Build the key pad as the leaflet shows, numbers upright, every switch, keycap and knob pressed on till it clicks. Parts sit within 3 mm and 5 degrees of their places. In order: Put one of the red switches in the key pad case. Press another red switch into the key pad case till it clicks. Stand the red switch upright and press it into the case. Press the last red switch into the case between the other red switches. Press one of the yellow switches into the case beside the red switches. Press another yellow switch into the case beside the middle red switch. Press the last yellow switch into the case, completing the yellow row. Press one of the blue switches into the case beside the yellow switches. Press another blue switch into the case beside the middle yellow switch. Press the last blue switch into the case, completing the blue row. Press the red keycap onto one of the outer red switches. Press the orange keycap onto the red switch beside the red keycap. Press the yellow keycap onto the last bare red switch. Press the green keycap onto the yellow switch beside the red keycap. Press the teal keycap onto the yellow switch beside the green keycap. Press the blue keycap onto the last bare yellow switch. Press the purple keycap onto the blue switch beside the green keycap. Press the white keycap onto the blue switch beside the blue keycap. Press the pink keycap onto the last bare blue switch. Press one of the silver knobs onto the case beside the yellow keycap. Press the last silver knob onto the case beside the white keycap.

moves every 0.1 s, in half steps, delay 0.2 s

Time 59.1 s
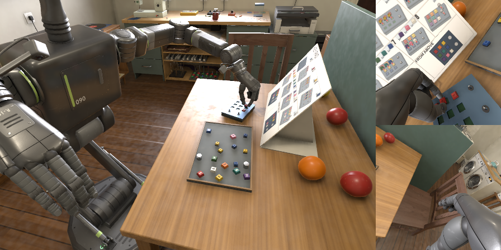C536 R445566308500600500587500451096t515488623i521606624m504606625r487607622l472604602e363556286 L557627461500600500418500557003t515467625i516443626m506456572r491459564l479461557e481565528

L498510498
L500508500
L500504500
hold
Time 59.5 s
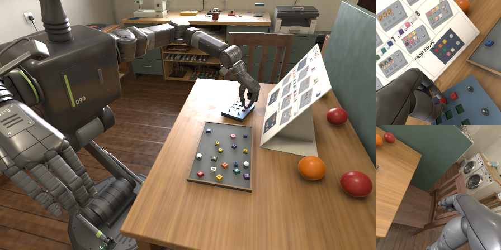C536 R446566308500600500587500451096t515488623i521606624m504606625r487607622l472604602e363556286 L557629461500600500417500555003t515467625i516443626m506456572r491459564l479461557e482565528

hold
Li500501499
Lt500499500i500501500
L498498500t500501500i500499500
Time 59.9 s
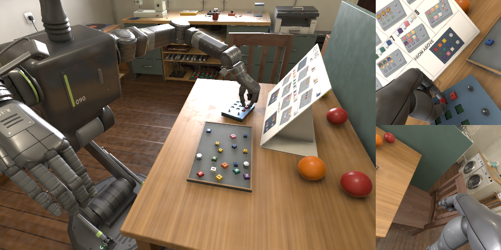C536 R445566308500600500587500451096t515488623i521606624m504606625r487607622l472604602e363556286 L557630461500600499417500555003t515467625i516444626m506456572r491459564l479461557e482565528

Lt500502500
Lt500502500i500497500
Lt500503500
Lt500504500i499495500
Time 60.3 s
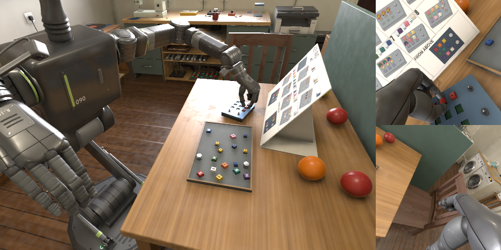C536 R445566308500600500587500451096t515488623i521606624m504606625r487607622l472604602e363556286 L557630461500600500417500555005t515469625i516443626m506456572r491459564l479461557e482565528

Lt500503500i499495500
Lt500501500i499495500
Lt500498500i499498500
Li500499500
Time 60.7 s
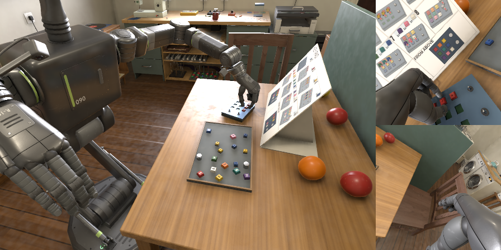C536 R445566308500600500587500451096t515488623i521606624m504606625r487607622l472604602e363556286 L557630461500600500417500555010t515472625i515439625m506456572r491459564l479461557e482565528

L498498500
L498496500i500501500
L498488500
L498478500t500496500i500503500m500500503r499501503l500500502
L500478500t500494500i500505500
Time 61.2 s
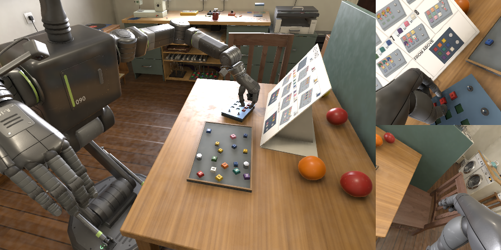C536 R446566308500600500587500451096t515488623i521606624m504606625r487607622l472604602e363556286 L557629461500600500417500555009t515470625i515438625m506456572r491459564l479461557e482565528

Lt500494500
Lt500494500i501505500
Lt500494500i501505500
L498502500t500494500i501505500
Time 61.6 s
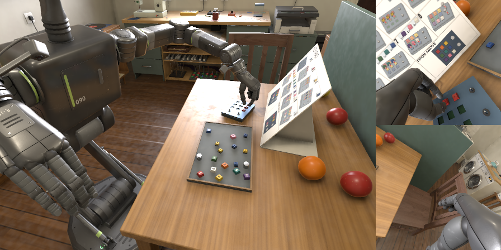C536 R445566308500600500587500451096t515488623i521606624m504606625r487607622l472604602e363556286 L557627461500600500417500555000t515464625i516443626m506456575r490460566l479461559e481565528

L498506500i500504500
L498514500t500497499i500504499m500500499r500499499l500500499
L500516502t500497499m500500498r500499498
L498520504
